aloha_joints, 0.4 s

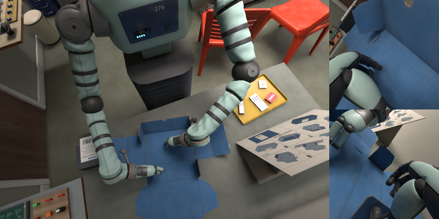R joints 31 21 -12 69 98 -81 -47, 516 -145 56, 9 27 -96, 30 91 28, 28, tips 13 11 91, 13 67 91, 5 37 62. L joints 55 21 -72 70 104 -54 -39, 417 -35 10, 0 -1 -100, 13 99 -1, 63, tips 13 13 102, 13 -89 103, 5 -37 62. Torso joints 329. Base. Camera 555 -33 803, -38 -1 -93, 25 96 -11
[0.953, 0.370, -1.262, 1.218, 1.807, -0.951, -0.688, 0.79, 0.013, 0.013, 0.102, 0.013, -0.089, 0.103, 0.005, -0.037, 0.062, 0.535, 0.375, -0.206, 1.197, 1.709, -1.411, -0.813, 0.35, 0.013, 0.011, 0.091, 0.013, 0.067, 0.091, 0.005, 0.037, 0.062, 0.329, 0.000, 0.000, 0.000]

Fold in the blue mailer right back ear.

[0.932, 0.354, -1.262, 1.177, 1.810, -0.945, -0.730, 0.60, 0.015, 0.006, 0.104, 0.015, -0.074, 0.107, 0.005, -0.037, 0.063, 0.569, 0.291, -0.222, 1.064, 1.648, -1.327, -0.916, 0.35, 0.014, 0.012, 0.091, 0.013, 0.067, 0.091, 0.006, 0.037, 0.063, 0.328, 0.000, 0.000, 0.000]
